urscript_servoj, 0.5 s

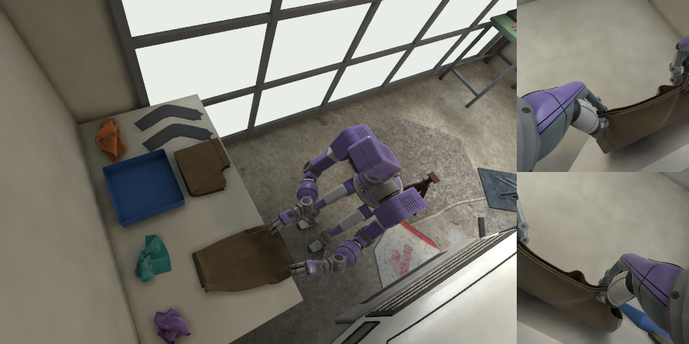R joints 43 13 -41 112 -50 -45 64, 575 -3 94, 81 13 -57, 57 1 82, 0, tips 14 41 124, 22 54 126, 4 56 125, -13 50 122. L joints 29 4 12 115 58 -33 -38, 573 190 93, 77 -31 -55, -57 4 -82, 0, tips 15 -45 123, 24 -56 126, 2 -52 125, -13 -47 122. Torso joints 368. Base. Camera 1005 236 1469, -33 -36 -87, -88 45 15
servoj([0.7566, 0.2201, -0.7236, 1.9612, -0.8708, -0.7792, 1.1155]) # right
rq_move(255) # right
set_thumb([0.014, 0.041, 0.124]) # right
set_index([0.022, 0.054, 0.126]) # right
set_middle([0.004, 0.056, 0.125]) # right
set_ring([-0.013, 0.050, 0.122]) # right
servoj([0.5130, 0.0681, 0.2063, 2.0109, 1.0093, -0.5716, -0.6676]) # left
rq_move(255) # left
set_thumb([0.015, -0.045, 0.123]) # left
set_index([0.024, -0.056, 0.126]) # left
set_middle([0.002, -0.052, 0.125]) # left
set_ring([-0.013, -0.047, 0.122]) # left
set_torso([0.368])
set_base([0.000, 0.000, 0.0000])

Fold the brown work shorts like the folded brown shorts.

servoj([1.0913, 0.2121, -0.7176, 1.9639, -0.2612, -1.1987, 0.8237]) # right
set_thumb([0.020, 0.074, 0.106]) # right
set_index([0.019, 0.032, 0.115]) # right
set_middle([0.005, 0.047, 0.121]) # right
servoj([0.8322, 0.0565, 0.2177, 2.0201, 0.5469, -1.1028, -0.1684]) # left
rq_move(253) # left
set_thumb([0.020, -0.074, 0.106]) # left
set_index([0.019, -0.033, 0.116]) # left
set_middle([0.004, -0.042, 0.120]) # left
